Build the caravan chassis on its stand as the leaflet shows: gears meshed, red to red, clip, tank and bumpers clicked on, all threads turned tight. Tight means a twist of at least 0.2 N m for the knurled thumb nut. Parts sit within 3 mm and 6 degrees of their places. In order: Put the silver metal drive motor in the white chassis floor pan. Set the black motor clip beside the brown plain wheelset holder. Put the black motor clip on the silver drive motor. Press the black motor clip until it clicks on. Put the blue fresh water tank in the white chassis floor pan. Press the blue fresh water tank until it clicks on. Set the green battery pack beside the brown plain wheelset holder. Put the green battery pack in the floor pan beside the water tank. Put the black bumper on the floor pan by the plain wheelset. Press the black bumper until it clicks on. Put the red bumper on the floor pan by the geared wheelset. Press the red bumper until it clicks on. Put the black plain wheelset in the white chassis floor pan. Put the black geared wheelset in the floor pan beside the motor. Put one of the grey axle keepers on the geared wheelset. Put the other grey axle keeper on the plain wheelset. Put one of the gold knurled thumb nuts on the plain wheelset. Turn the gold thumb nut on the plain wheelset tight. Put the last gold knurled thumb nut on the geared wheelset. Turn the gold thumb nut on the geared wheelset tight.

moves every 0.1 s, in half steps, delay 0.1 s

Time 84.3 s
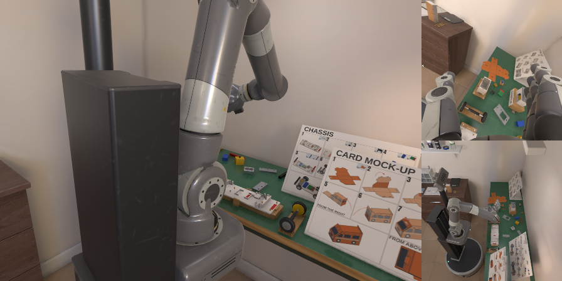C519 R493547488419540542529464589152t500408676i530590678m500590678r470590678e506468387

hold
Ri500503499r500503499
Ri500513494r500513494
Ri500520490r500520490
Ri500528483r500528483
Ri500522485r500522485
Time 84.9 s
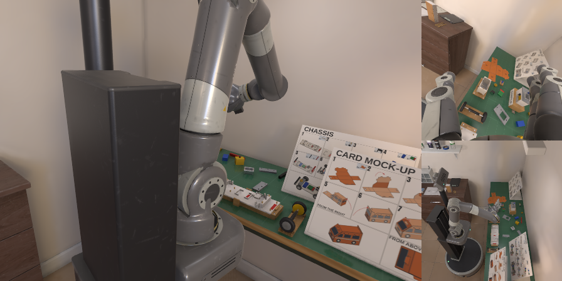C519 R493547488419540542529464589152t500408676i530611668m500590678r470611668e506468387

Ri500511491r500511491
Ri500505495r500505495
Ri500504497r500504497
hold
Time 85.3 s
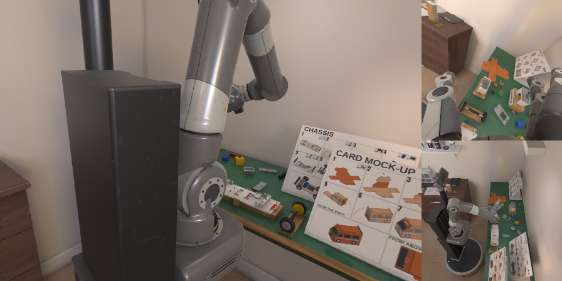C519 R493547488419540542529464589152t500407676i530623658m500590678r470623658e506468387

B500500502
B500500507
B500500513
B500500520
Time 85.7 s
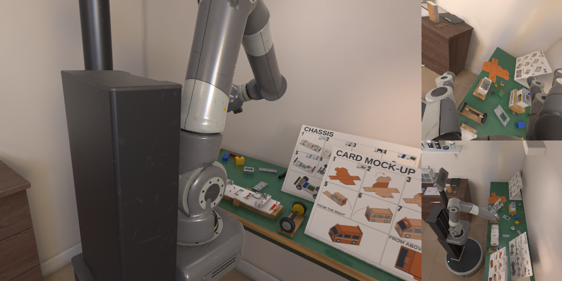C519 R491547488418540541527464589152t500407676i530625657m500590678r470625657e506468387

B500500527
R498500501 B500500533
B500500539
B500500545
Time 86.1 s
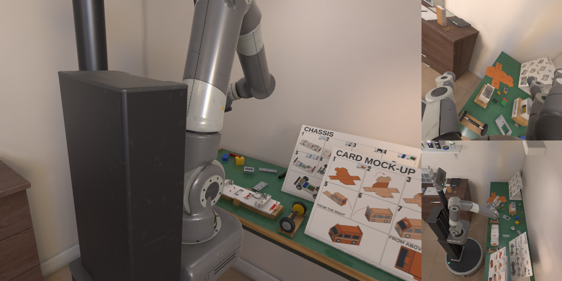C519 R478547489414540532518464592152t500407676i530625657m500590678r470625657e503468390

B500500550
R499500498 B500500555
B500500560
B500500565
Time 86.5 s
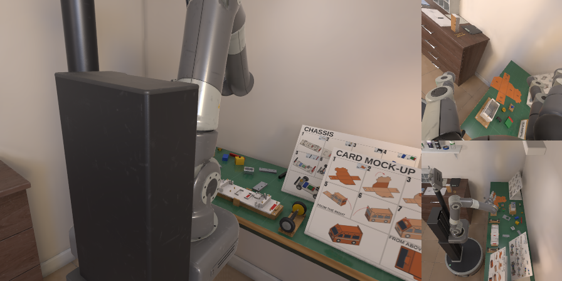C519 R457547486410540517502464593152t500407676i530625657m500590678r470625657e498468392

B500500568
B500500572
B500500575
R497500499 B500500578
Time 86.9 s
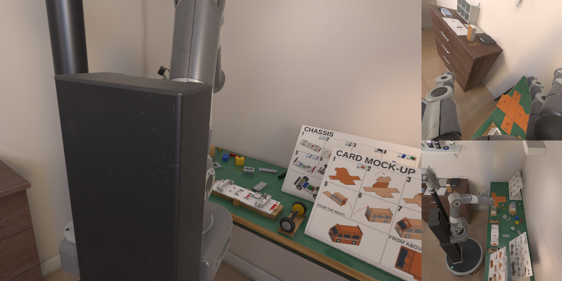C519 R430547477408540497482464592152t500407676i530625657m500590678r470625657e491468395

B500500580
B500500581
B500500582
B500500583
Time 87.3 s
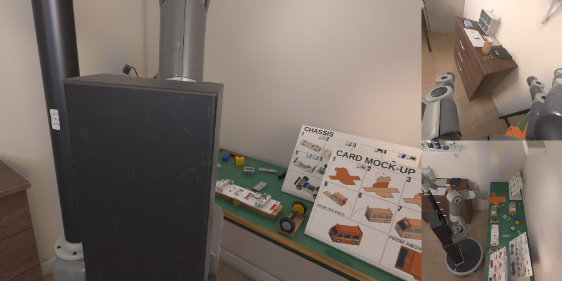C519 R403547460412540474459464584152t500407676i530625657m500590678r470625657e483468396

B500500583
B500500582
B500500581
B500500580
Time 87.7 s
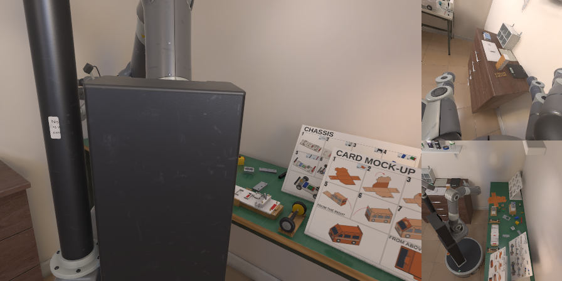C519 R381547437421540453439464571152t500407676i530625657m500590678r470625657e474468395

B500500578
B500500574
B500500571
R501498502 B500500567
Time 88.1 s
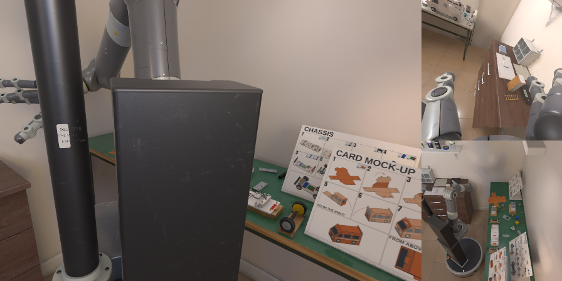C519 R366547411434540436425464555152t500407676i530625657m500590678r470625657e467468392

B500500563
B500500559
B500500554
B500500549
